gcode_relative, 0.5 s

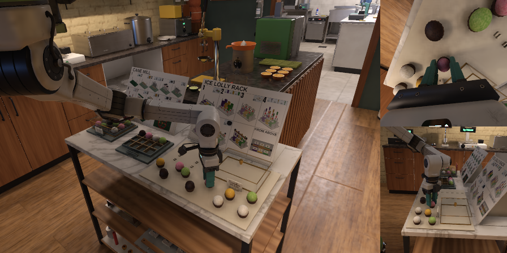R 753 -48 856, 0 0 -100, 49 87 0, 31. Base. Camera 279 -555 1450, 55 69 -47, 77 -64 -4

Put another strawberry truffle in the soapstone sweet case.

G91 G1 X-0.6 Y10.2 Z34.1 A0.0 B0.0 C0.0 S29.3
